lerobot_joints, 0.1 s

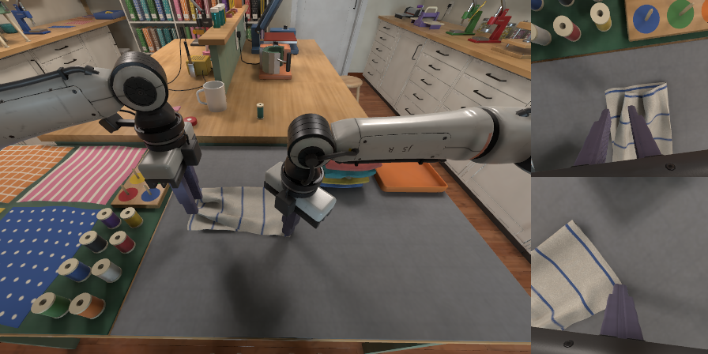R joints 93 26 -97 111 -91 82 131, 390 -55 834, 3 3 -100, -71 -70 -5, 0. L joints 92 42 -84 110 94 -96 -22, 422 161 899, 0 -1 -100, 100 0 0, 30. Torso joints 287. Base. Head 0 46. Camera 151 0 1257, 70 0 -72, 0 -100 0
{"right_j1.pos": 93.5, "right_j2.pos": 25.8, "right_j3.pos": -97.2, "right_j4.pos": 111.4, "right_j5.pos": -91.1, "right_j6.pos": 81.7, "right_j7.pos": 130.8, "right_grip.pos": 0, "left_j1.pos": 92.1, "left_j2.pos": 41.8, "left_j3.pos": -83.9, "left_j4.pos": 109.7, "left_j5.pos": 94.4, "left_j6.pos": -96.0, "left_j7.pos": -21.8, "left_grip.pos": 23, "t1.pos": 286.6, "forward.pos": 0.0, "left.pos": 0.0, "turn_left.pos": 0.0, "pan.pos": -0.1, "tilt.pos": 45.7}

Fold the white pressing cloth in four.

{"right_j1.pos": 93.3, "right_j2.pos": 25.8, "right_j3.pos": -97.3, "right_j4.pos": 111.4, "right_j5.pos": -91.2, "right_j6.pos": 81.5, "right_j7.pos": 130.7, "right_grip.pos": 0, "left_j1.pos": 91.7, "left_j2.pos": 41.0, "left_j3.pos": -84.4, "left_j4.pos": 108.9, "left_j5.pos": 93.6, "left_j6.pos": -95.9, "left_j7.pos": -21.9, "left_grip.pos": 26, "t1.pos": 286.5, "forward.pos": 0.0, "left.pos": 0.0, "turn_left.pos": 0.0, "pan.pos": -0.1, "tilt.pos": 45.8}
